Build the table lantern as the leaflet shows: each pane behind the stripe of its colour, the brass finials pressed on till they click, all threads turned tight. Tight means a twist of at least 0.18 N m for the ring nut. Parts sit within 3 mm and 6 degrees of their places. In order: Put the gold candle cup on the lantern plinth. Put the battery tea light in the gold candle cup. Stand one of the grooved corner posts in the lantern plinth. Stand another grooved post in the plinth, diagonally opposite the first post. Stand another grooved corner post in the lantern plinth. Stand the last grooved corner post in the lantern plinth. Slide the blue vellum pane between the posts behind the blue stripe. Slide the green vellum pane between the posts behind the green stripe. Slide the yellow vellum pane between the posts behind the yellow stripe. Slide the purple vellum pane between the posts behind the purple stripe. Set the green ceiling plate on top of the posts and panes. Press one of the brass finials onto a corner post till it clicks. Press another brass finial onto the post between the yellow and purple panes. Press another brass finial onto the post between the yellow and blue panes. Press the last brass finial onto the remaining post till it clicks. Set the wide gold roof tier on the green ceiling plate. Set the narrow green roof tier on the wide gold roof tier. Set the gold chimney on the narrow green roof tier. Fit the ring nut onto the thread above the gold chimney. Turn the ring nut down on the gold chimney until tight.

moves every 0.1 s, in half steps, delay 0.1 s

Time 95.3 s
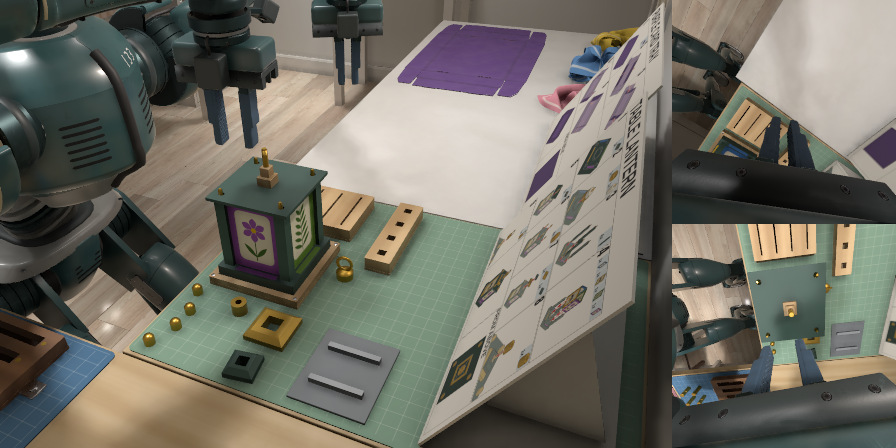C535 R465584418500600499595500468030e412531364 L501593489500600500600500501011e476555557

R422564425500464502500e432548417
R425572428500464502500e432556425
R437584441500470500500e441558438
R448600452500476502500e457558450
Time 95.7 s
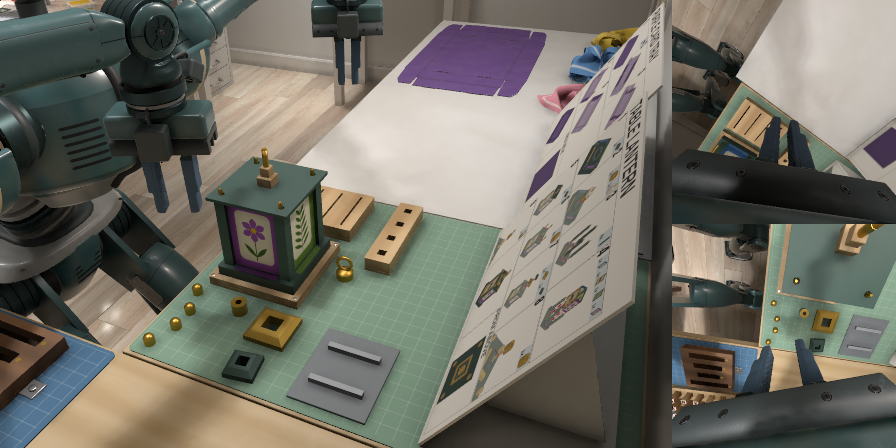C535 R446600399501600500600499499030e397541345 L501593488500600500600500501011e476555557

R468612471500486502500
R486614488500494500500
R496594499
R500566500
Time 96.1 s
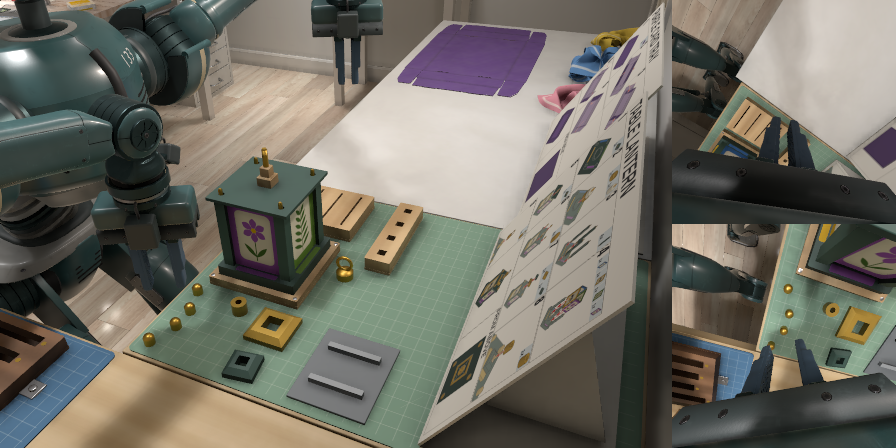C535 R440624394500600500600500509030e393554337 L501593488501600500600499501011e475555557

R500536500e512508501
R500512500
hold
hold
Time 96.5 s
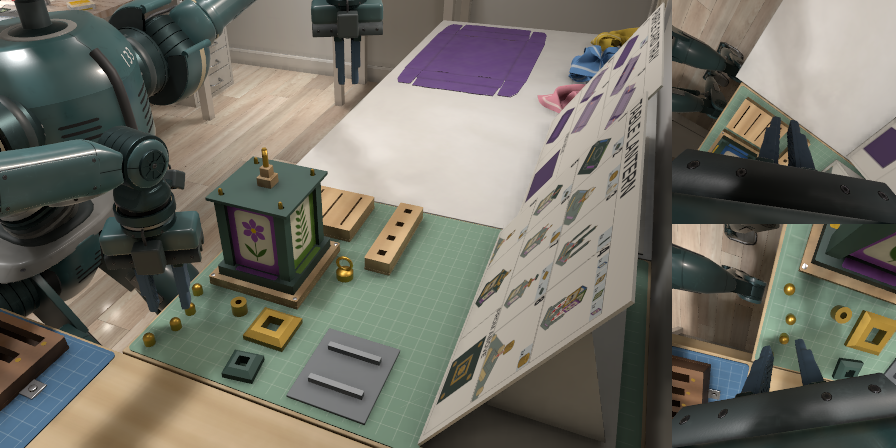C535 R440631394500600499600500509030e395557336 L501593488501600500600499501011e476555557

R500520500
R500540500
R500544500
R500534500
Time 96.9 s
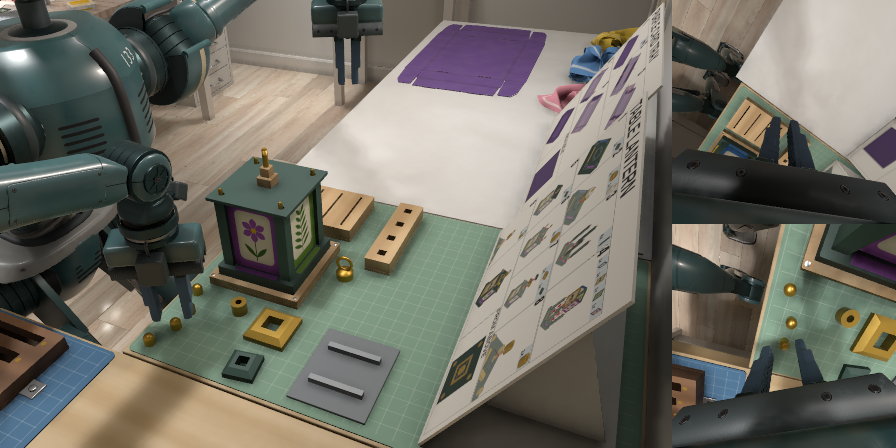C535 R440636394500600500600500508030e397559336 L501593488501600500600499501011e476555557

R500520500
hold
hold
R500498500500500500477
